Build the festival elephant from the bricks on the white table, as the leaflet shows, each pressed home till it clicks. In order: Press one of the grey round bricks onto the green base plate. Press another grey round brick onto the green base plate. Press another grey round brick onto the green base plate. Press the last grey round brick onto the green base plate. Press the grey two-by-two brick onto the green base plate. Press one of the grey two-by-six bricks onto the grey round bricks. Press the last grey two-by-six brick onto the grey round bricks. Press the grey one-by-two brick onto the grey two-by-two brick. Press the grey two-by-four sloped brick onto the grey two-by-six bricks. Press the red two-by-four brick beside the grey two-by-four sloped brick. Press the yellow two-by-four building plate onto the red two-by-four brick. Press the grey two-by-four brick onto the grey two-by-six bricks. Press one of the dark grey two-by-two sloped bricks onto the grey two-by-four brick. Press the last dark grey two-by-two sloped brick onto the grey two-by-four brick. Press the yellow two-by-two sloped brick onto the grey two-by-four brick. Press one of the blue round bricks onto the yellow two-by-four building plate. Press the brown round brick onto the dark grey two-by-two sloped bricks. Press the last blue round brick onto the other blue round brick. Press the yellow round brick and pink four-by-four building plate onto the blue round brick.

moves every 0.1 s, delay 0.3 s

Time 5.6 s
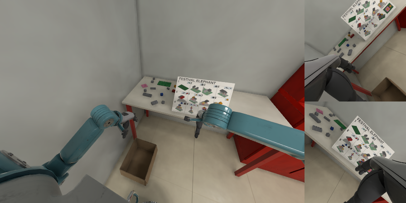C540 R561611332500600500540500592096t515488623i521606624m504606625e607556261 L471619336500600500460500408096t515512623i521394624m504394625e412606273

hold
R500495500 L497498504500502500500
R500487500 L492496510500504500500
R500477500 L484496520500507500500
R500468500 L478498530500511500500
R500462500 L473498536500513500500
R500460500 L471496537500514500500
R500464500 L474495534500513500500
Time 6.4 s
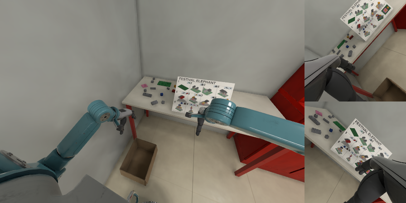C540 R561600332500600500540500592096t515488623i521606624m504606625e608551262 L463618346500600500448500414096t515512623i521394624m504394625e407602277

R500469500 L479495529501511499500
R500477500 L484498521501508499500
R500485500 L490502513500505500500
R500491500 L495503507
L498502502
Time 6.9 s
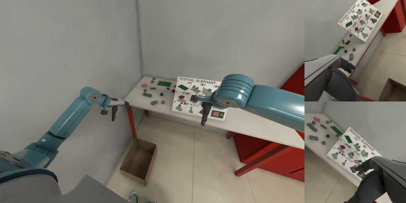C540 R561584331500600500540500592096t515488623i521606624m504606625e608542262 L452616360501600500433500426096t515512623i521394624m504394625e401593286

hold
R500500500
hold
B503499500
B511497498
B521493496
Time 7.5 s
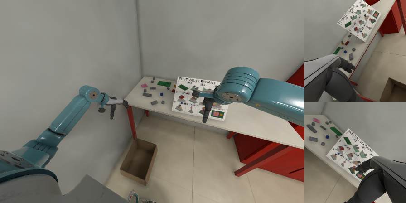C540 R561582332500600500540500592096t515488623i521606624m504606625e608541262 L451617362500600500431500427096t515512623i521394624m504394625e401592287

B531490495
B540487494
B548485492
B554483491
B558481491
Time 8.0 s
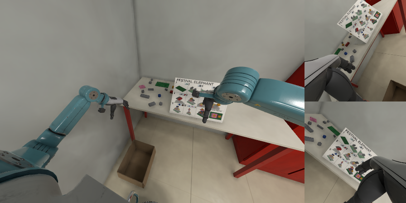C540 R561582332500600500540500592096t515488623i521606624m504606625e610541264 L451617362500600500431500427096t515512623i521394624m504394625e403592289

B561480490
B562480490
B561480490
B557481490
B553483491
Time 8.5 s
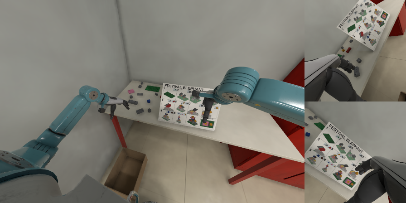C540 R561582332500600500540500592096t515488623i521606624m504606625e611541265 L451617362500600500431500427096t515512623i521394624m504394625e404592290

R499499499 B547485492
B540487494
B531490495
B521493496
B511496498
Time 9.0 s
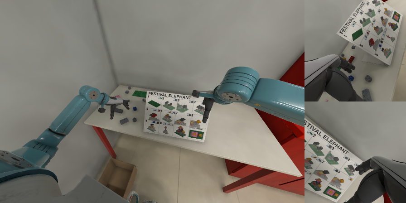C540 R561582332500600500540500592096t515488623i521606624m504606625e609541263 L451617362500600500431500427096t515512623i521394624m504394625e402592288

B505500500
B509503499
B520506497
B531508495
B541511494
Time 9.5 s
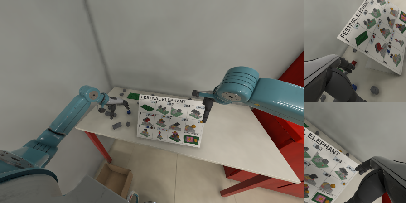C540 R561582332500600500540500592096t515488623i521606624m504606625e608541264 L451617362500600500431500427096t515512623i521394624m504394625e401592288

B549513493
B555514492
B559515491
B561516491
B562516491
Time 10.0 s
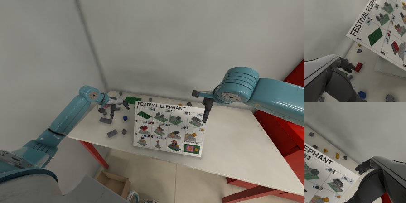C540 R561582332500600500540500592096t515488623i521606624m504606625e609541266 L451617362500600500431500427096t515512623i521394624m504394625e402592291

B561516491
B559515491
B554514492
B547513493
B539511494
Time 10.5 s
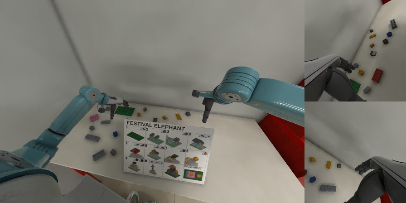C540 R561582332500600500540500592096t515488623i521606624m504606625e609541265 L451617362500600500431500427096t515512623i521394624m504394625e402592290

B531508495
B521505497
B510503498
hold
hold
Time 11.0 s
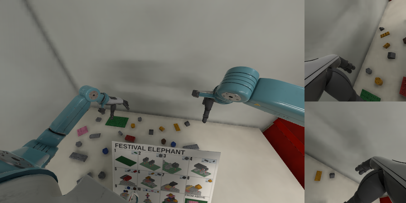C540 R561582331500600500540500592096t515488623i521606624m504606625e608541262 L451617362500600499431500427096t515512623i521394624m504394625e401592286

hold
hold
hold
hold
hold
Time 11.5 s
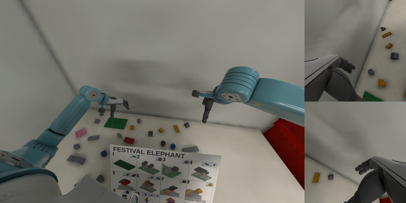C540 R561582332500600500540500592096t515488623i521606624m504606625e608541263 L451617362500600500431500427096t515512623i521394624m504394625e401592287

R500503500 L500503500
R500511501e501506501 L500511500e492501501
R500519501e503512503 L500519500e487505503
R500525501e504518504 L500525501e488510503
R501527501e503520504 L500526501e490511502
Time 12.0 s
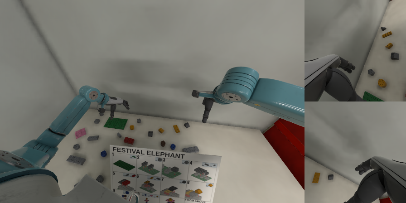C540 R561582332500600500540500592096t515488623i521606624m504606625e608541263 L451618362500600500431500427096t515512623i521394624m504394625e400592287

R500523500e503519504 L500523500500500500500e491511502
R500520499e503518504 L500520499e492511502
R500515499e503516504 L500515500e491508503
Re502509503 Le491501504
hold
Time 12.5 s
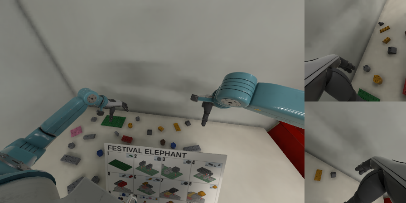C540 R559584328500600500540500592096t515488623i521606624m504606625e609540261 L449619359500600499432500427096t515512623i521394624m504394625e393586285

hold
hold
hold
R500501500
hold
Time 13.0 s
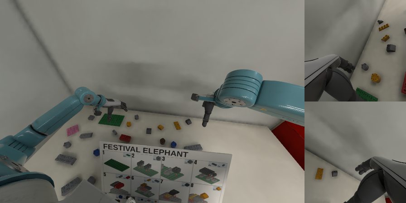C540 R559581327500600500540500592096t515488623i521606624m504606625e608537260 L449616357500600500432500427096t515512623i521394624m504394625e390582284

Li501500500
Li502500500m501500500
Li502500500m502500500
hold
hold
hold
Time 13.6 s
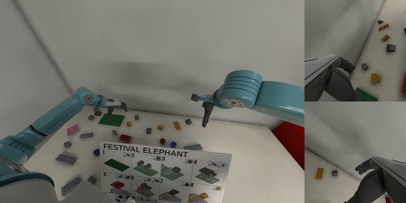C540 R559582327500600500540500592096t515488623i521606624m504606625e608537260 L449617357500600500432500427096t515512623i523395624m506394625e390582284

hold
L505502504t500499500i500505501m500502500
L511505508t500493501i500510501m500507500
L517511513501499500500t500488501i501514501m500512500
L522517517t500485501i501512500m500512500
L526521521500498500500t500487500i500511500m500512500
L529523523t500488500i500511500m500512500
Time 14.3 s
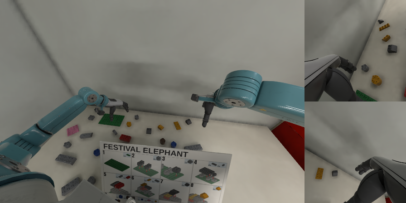C540 R559582327500600500540500592096t515488623i521606624m504606625e608537260 L453619360500600500432500427087t515505624i523405626m506401625e393584287

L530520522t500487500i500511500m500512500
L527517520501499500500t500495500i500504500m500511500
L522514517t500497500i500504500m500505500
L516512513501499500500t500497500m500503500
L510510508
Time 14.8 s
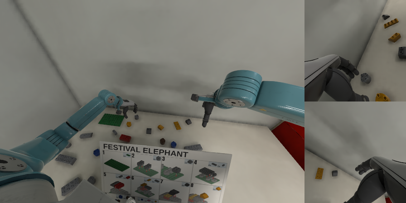C540 R559582327500600500540500592096t515488623i521606624m504606625e608537260 L468630372500600499434499425050t515486624i524422626m506420625e410592297

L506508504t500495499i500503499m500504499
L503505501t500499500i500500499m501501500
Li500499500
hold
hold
